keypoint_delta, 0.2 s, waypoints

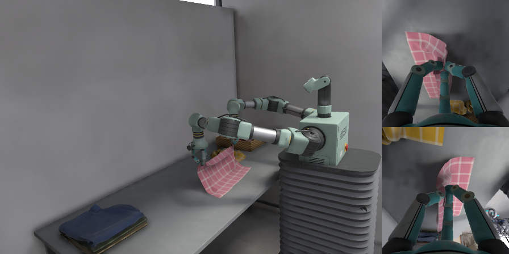R 227 538 1713, -8 99 -11, 45 -6 -89, 0, tips 0 -3 147, 11 1 149, 5 6 142. L 8 558 1441, 0 100 0, -99 0 13, 1, tips 0 4 146, 8 -8 146, -7 -6 146. Base. Camera 1492, -2 24 97, 100 8 0

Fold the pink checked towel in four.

R488517510474503548527497451t500534472i455480454m527476466 L489517509455500508544500492t500467474i464523463m536523463 B500500500
